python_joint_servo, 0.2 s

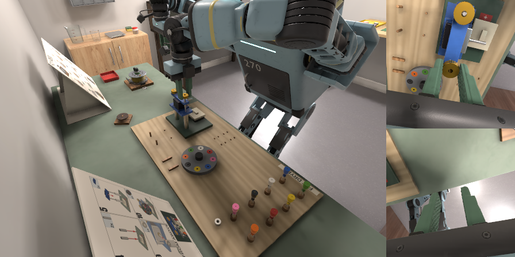R joints 155 65 -103 120 -67 100 59, 402 -310 232, 0 0 -100, -7 -100 0, 32. L joints 146 8 -108 86 118 -79 161, 495 -10 176, 0 1 -100, -100 0 0, 24. Torso joints 383. Base. Camera 800 510 522, -42 -65 -64, -83 56 -3
right.servo_j([2.703, 1.135, -1.799, 2.094, -1.170, 1.740, 1.037])
right.gripper.move(0.032)
left.servo_j([2.547, 0.133, -1.892, 1.495, 2.062, -1.386, 2.811])
left.gripper.move(0.024)
torso.move(0.383)
base.move(0.000, 0.000, 0.000)

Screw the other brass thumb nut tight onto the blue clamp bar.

left.servo_j([2.540, 0.134, -1.896, 1.502, 2.054, -1.377, 2.815])
left.gripper.move(0.000)
